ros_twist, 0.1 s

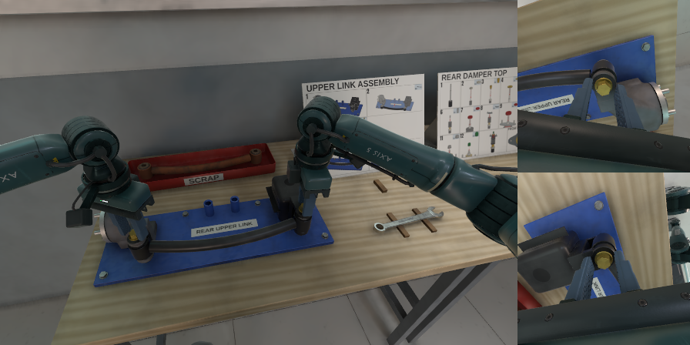R 480 -197 128, 0 0 -100, -99 11 0, 30. L 480 164 128, 0 1 -100, 47 88 1, 31. Base. Head -11 39. Camera 113 -17 538, 76 -15 -63, -20 -98 0

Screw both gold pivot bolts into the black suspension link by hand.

right_twist: {linear: {x: 0.000, y: 0.000, z: 0.000}, angular: {x: 0.00, y: 0.00, z: 0.07}}
right_gripper: {position: 0.033}
left_twist: {linear: {x: -0.004, y: 0.002, z: 0.001}, angular: {x: 0.00, y: 0.00, z: 0.08}}
left_gripper: {position: 0.032}
cmd_vel: {linear: {x: 0.000, y: 0.000}, angular: {z: 0.00}}
head: {pan: 0.00, tilt: 0.00}
